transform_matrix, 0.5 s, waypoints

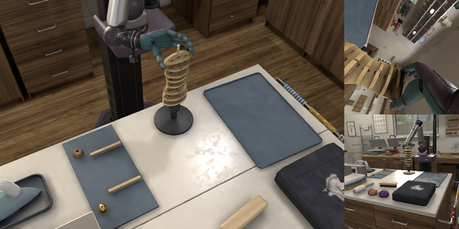R 489 -43 1188, 100 2 -2, -2 99 16, 92, tips 15 -5 125, 21 105 124, 4 98 126, -12 99 121, -27 96 106. Base. Camera 1250 -525 1950, -56 35 -75, 51 86 1
matrix: -0.024 -0.021 0.999 0.489 0.164 0.986 0.025 -0.043 -0.986 0.165 -0.021 1.188; gripper: 0.092; thumb: 0.015 -0.005 0.125; index: 0.021 0.105 0.124; middle: 0.004 0.098 0.126; ring: -0.012 0.099 0.121; little: -0.027 0.096 0.106
base: 0.000 0.000 0.000

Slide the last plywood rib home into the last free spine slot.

matrix: -0.025 -0.019 1.000 0.443 0.165 0.986 0.023 -0.045 -0.986 0.166 -0.021 1.189; gripper: 0.096; thumb: 0.014 -0.027 0.114; index: 0.021 0.121 0.115; middle: 0.004 0.120 0.117; ring: -0.012 0.121 0.112; little: -0.029 0.118 0.092
